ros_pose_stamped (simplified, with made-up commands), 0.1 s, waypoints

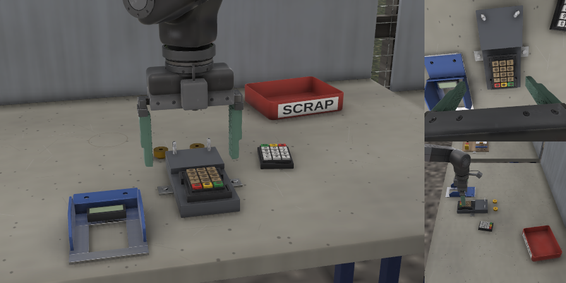R 519 114 79, 0 1 -100, -43 -90 0, 110. Base. Camera -78 519 390, 74 -55 -38, -60 -80 -1
pose: {position: {x: 0.5189, y: 0.1140, z: 0.0786}, orientation: {x: -0.975, y: 0.220, z: 0.002, w: 0.003}}
gripper: {position: 0.1096}
base: {forward: 0.0000, left: 0.0000, turn_left: 0.000}

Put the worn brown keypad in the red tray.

pose: {position: {x: 0.5147, y: 0.0953, z: 0.0418}, orientation: {x: -0.976, y: 0.220, z: 0.001, w: 0.001}}
base: {forward: 0.0002, left: -0.0002, turn_left: -0.001}
